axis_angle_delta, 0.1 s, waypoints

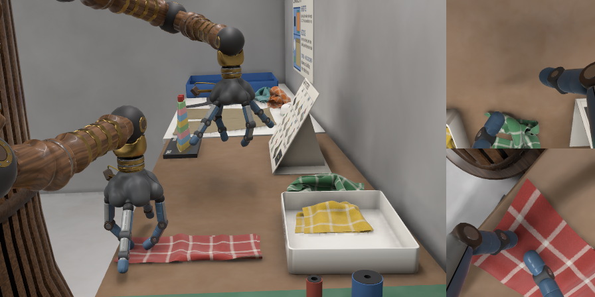R 322 -148 18, 0 0 -100, 100 -1 0, 18, tips 0 -19 177, 141 0 161, 0 19 177, -141 0 162. L 540 247 164, 1 0 -100, -65 76 -1, 70, tips 0 45 179, 146 0 158, 0 -45 179, -146 0 157. Base. Camera 589 -1220 522, -6 97 -26, 100 5 -4

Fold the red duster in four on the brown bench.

right position: 0.0 0.0 0.3; rotation: -0.10 0.15 0.98 0.4; gripper: 3.1; thumb: 0.0 -0.7 0.3; index: 0.5 0.0 -0.4; middle: 0.0 0.4 0.2; ring: -0.4 0.0 -0.4
left position: 0.0 0.0 0.0; rotation: 0.11 -0.26 -0.96 0.8; gripper: 7.0; thumb: 0.0 0.0 0.0; index: 0.0 0.0 0.0; middle: 0.0 0.0 0.0; ring: 0.0 0.0 0.0
base: 0.0 0.0 0.0
